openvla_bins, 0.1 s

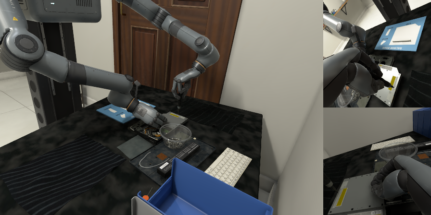R 5 57 861, 59 41 70, 58 39 -72, 0, tips 17 43 122, 24 54 125, 6 44 71, -13 41 63. L 88 -56 906, -8 92 39, 96 -4 29, 8, tips 17 -34 123, 25 -58 124, 6 -59 124, -14 -43 56. Base. Camera 960, 7 -90 -44

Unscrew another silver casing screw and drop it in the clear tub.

128 128 128 128 128 128 0 128 128 128 128 128 128 128 128 128 128 128 128 127 128 127 131 90 109 0 128 128 128 128 128 128 128 128 128 128 128 128 128 128 128
